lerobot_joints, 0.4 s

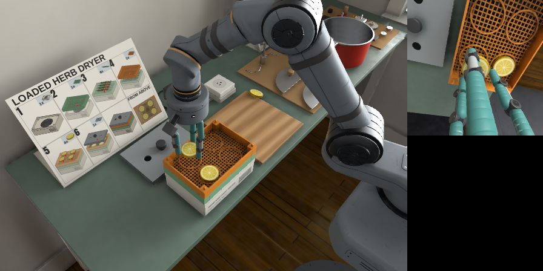R joints -16 -8 30 100 -16 59 38, 555 196 160, 0 0 -100, -50 -87 0, 51. Torso joints 769. Base. Camera 104 610 888, 46 -48 -74, -72 -69 0
{"j1.pos": -16.4, "j2.pos": -7.6, "j3.pos": 30.0, "j4.pos": 99.8, "j5.pos": -16.0, "j6.pos": 58.6, "j7.pos": 38.3, "grip.pos": 40, "t1.pos": 769.0, "forward.pos": 0.0, "left.pos": 0.0, "turn_left.pos": 0.0}

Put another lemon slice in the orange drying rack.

{"j1.pos": -16.4, "j2.pos": -7.5, "j3.pos": 33.5, "j4.pos": 102.4, "j5.pos": -13.8, "j6.pos": 51.2, "j7.pos": 40.4, "grip.pos": 39, "t1.pos": 769.0, "forward.pos": -0.1, "left.pos": 0.0, "turn_left.pos": 0.0}
